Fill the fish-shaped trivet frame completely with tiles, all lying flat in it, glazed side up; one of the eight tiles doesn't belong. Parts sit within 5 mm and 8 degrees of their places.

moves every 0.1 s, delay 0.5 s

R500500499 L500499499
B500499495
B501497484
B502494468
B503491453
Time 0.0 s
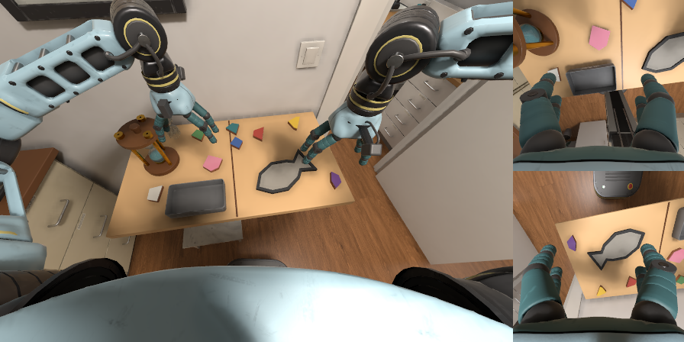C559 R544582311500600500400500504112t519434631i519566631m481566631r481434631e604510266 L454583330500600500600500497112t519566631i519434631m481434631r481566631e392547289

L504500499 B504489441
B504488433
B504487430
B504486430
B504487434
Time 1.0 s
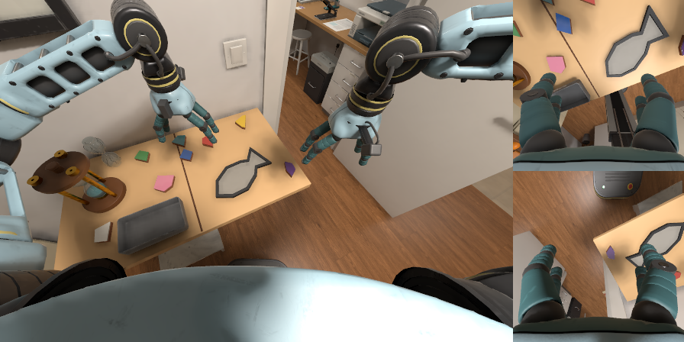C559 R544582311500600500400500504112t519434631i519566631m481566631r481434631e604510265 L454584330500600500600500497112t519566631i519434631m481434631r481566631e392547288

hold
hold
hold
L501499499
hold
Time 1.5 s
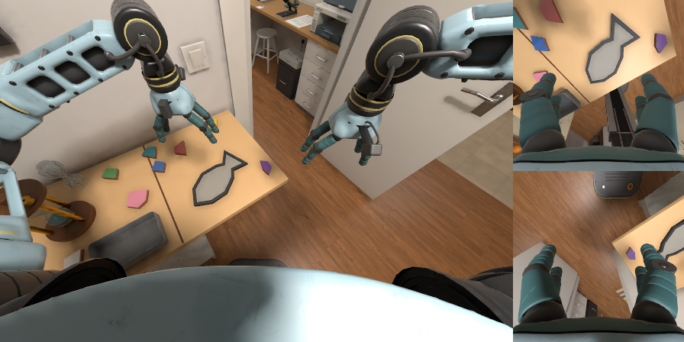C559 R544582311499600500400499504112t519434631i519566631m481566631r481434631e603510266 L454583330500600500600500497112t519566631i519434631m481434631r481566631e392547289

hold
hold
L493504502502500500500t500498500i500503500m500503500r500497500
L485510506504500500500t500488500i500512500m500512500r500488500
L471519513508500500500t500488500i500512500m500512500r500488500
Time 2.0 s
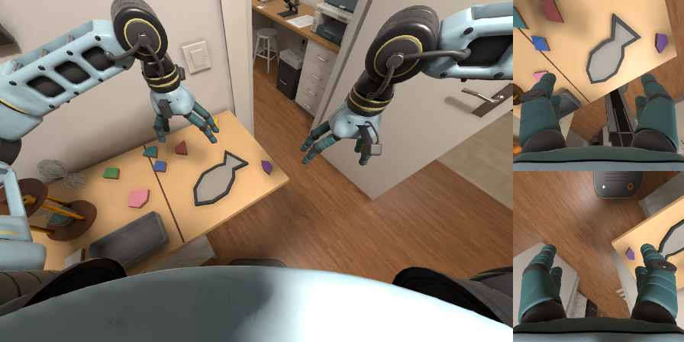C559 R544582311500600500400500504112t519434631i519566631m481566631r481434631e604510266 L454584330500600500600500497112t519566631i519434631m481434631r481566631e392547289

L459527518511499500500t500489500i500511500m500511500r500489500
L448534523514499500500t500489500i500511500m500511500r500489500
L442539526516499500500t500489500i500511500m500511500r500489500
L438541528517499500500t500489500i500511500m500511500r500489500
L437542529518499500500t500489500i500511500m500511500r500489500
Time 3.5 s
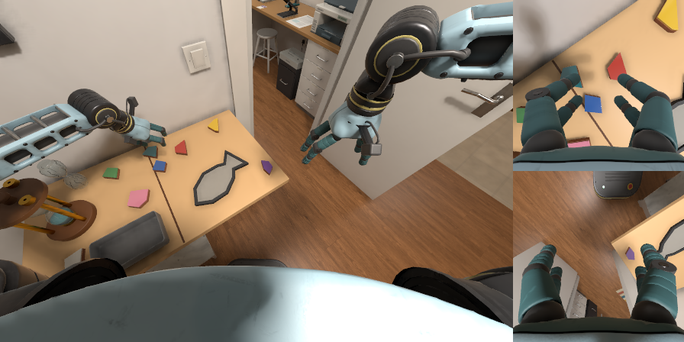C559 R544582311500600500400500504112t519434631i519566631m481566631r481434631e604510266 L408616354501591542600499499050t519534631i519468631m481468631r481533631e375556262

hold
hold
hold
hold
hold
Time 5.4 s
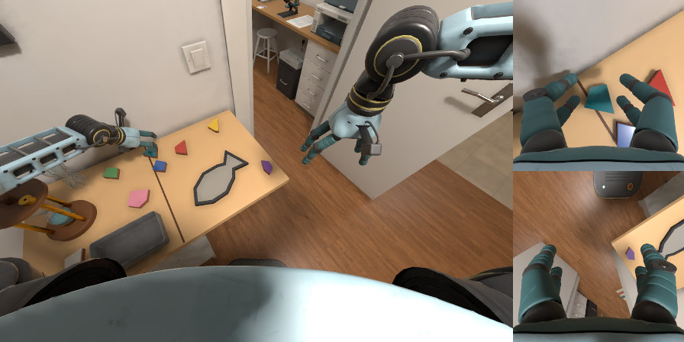C559 R544582311500600500400500504112t519434631i519566631m481566631r481434631e604510266 L390629363500582558600500500056t519536631i519464631m481464631r481536631e375559260

hold
hold
hold
Lt500490500i500505500m500505500r500495500
hold
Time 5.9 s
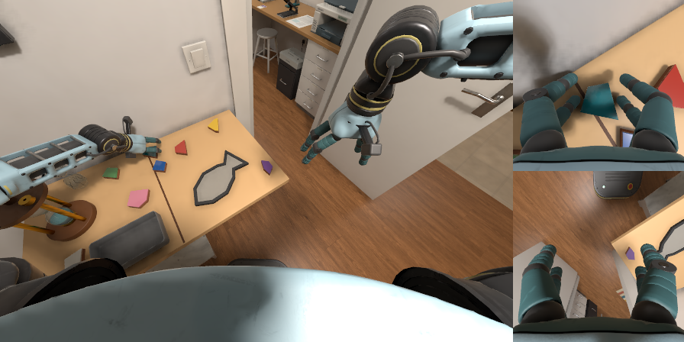C559 R544582311500600500400500504112t519434631i519566631m481566631r481434631e604510266 L390637363500582558600500500056t519536631i519464631m481464631r481536631e376561263

Lt500495500i500505500m500505500r500495500
Lt500496500i500505500m500505500r500495500
Lt500498500i500505500m500505500r500495500
Li500505500m500505500r500495500
Lt500498499i500504499m500504499r500496499
Lt500494499i500510498m500512498r500488498
L501494499t500489497i500516495m500519495r500481495
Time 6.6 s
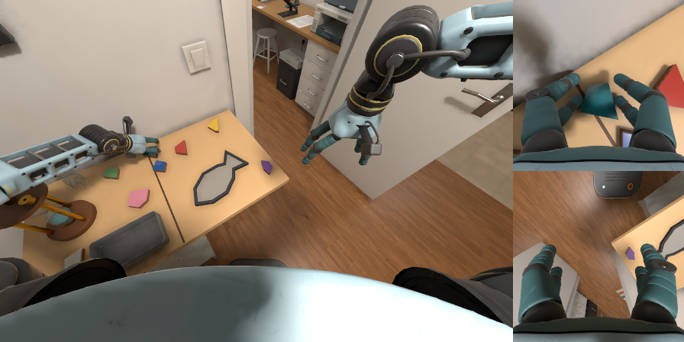C559 R544582311500600500400500504112t519434631i519566631m481566631r481434631e604510266 L390637363500582558600500500044t519528631i519468631m481468631r481532631e376560263

L501486499
L506475497500501500500t500505501i500495502m500503500r500497500
L516467493500504500500m500504500r500496500
L532467486500507500500
L550472478500511500500m500506500r500494500
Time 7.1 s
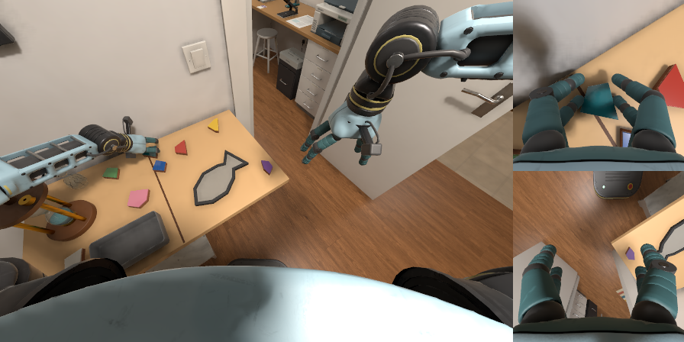C559 R544582311500600500400500504112t519434631i519566631m481566631r481434631e604510266 L390637363500582558600500500036t519525630i519473631m481470631r481530631e376560263

L564481472500513500500r500493499
L573489468500515500500m500507499
L576496467500516500500i500499500m500508499r500492499
L578500466500517500500
L578502466500517499500m500509498r500491499
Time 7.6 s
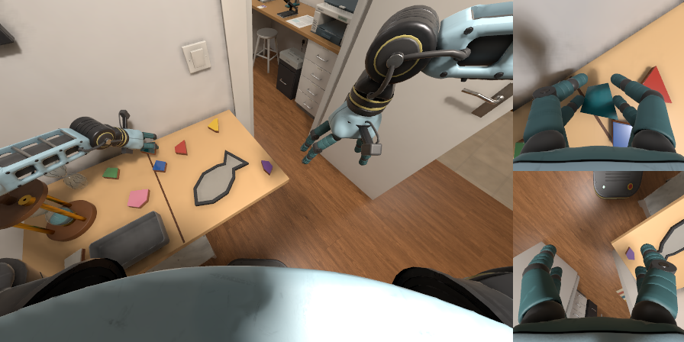C559 R544582311500600500400500504112t519434631i519566631m481566631r481434631e604510266 L392629362501582558600500498030t519524630i519478630m481470631r481530631e375558260

L578503466499517499500m500510498r500490498
L578503466499517499500e509510523
L578505466499517500500m500511498r500489498e513513529
L575507467500516500500m500511497e516515532
L570509469500515499500m500512497r500488497
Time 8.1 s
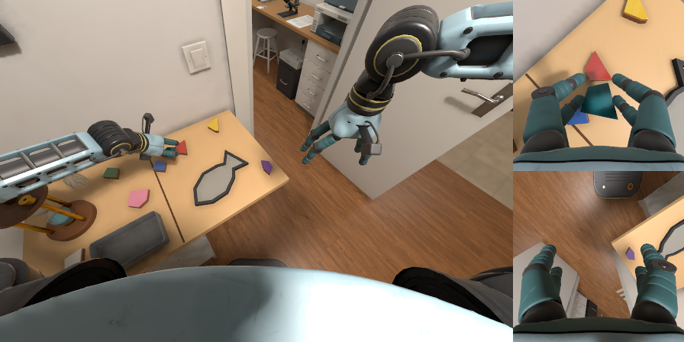C559 R544582311500600500400500504112t519434631i519566631m481566631r481434631e604510266 L419623351511582557598501480035t519526631i519475631m481470632r481529632e374557258

L558512474500513499500m500513497
L541515481500509499500m500513497r500487497
L524513488r500486497
L511509493500503500500m500514497
Lm500514496r500485496
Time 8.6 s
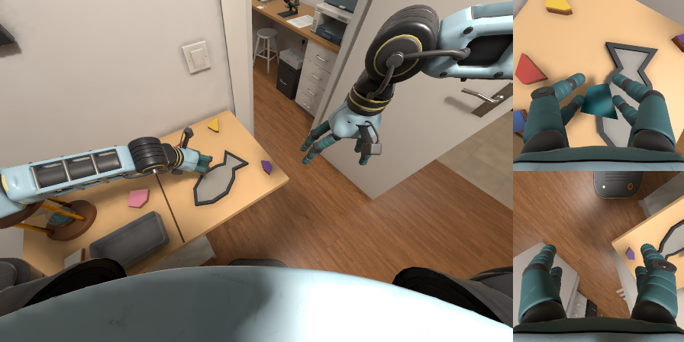C559 R544582311500600500400500504112t519434631i519566631m481566631r481434631e604510266 L450625338524582552590501457036t519526631i519474631m481471632r481529632e378562267

Lm500515496
Lr500484496
Lm500516496
hold
Lm500517495r500483495
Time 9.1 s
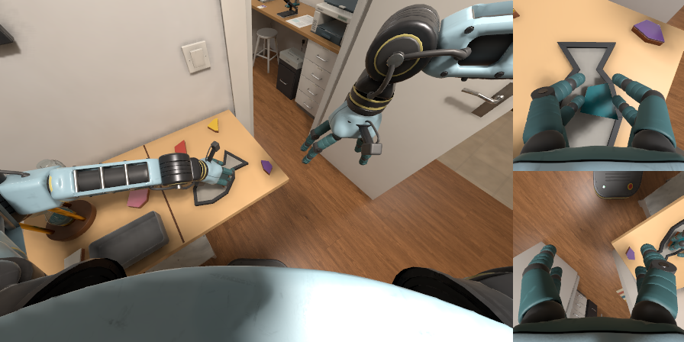C559 R544581311500600500400500504112t519434631i519566631m481566631r481434631e603510266 L470630329532582548583500445036t519526631i519474631m481471632r481529632e383568275

hold
L499499500m500518495r500482495
hold
Lm500519495r500481495
hold
Lm500520495
Lr500480494
L500500498
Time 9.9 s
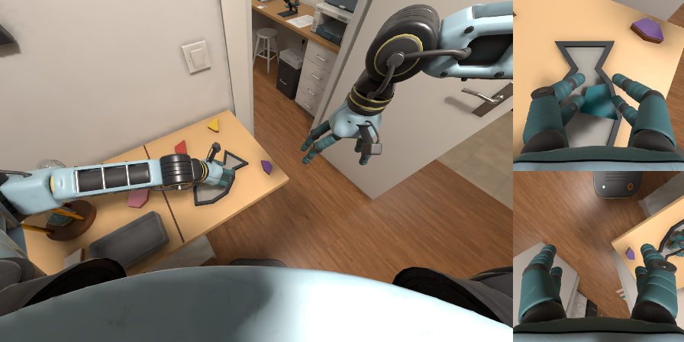C559 R544581311500600500400500504112t519434631i519566631m481566631r481434631e604510266 L470631329532582548583500444036t519526631i519474631m481471631r481529631e383568275

L500502498m500521495r500479494
L500503498500500499500m500522494
L500504499r500478494
L500504499
L500504499500499500500m500523493r500477493
L500504499
L500504499500500500500m500524493
L501504498r500476493
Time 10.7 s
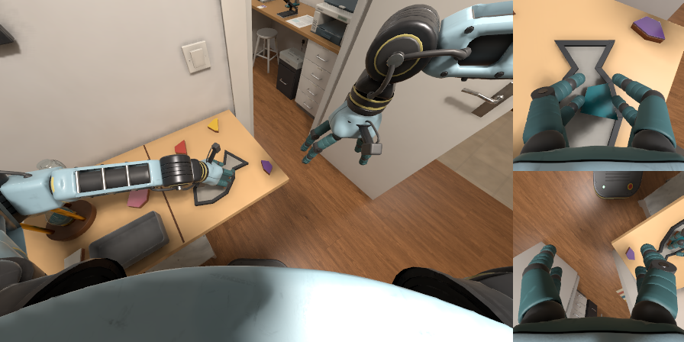C559 R544581311500600500400500504112t519434631i519566631m481566631r481434631e604510266 L470631329532582548583500444036t519526631i519474631m481471631r481528631e383568274

Lm500525493
hold
Lm500525492r500475492
Lm500526492
Lr500474492
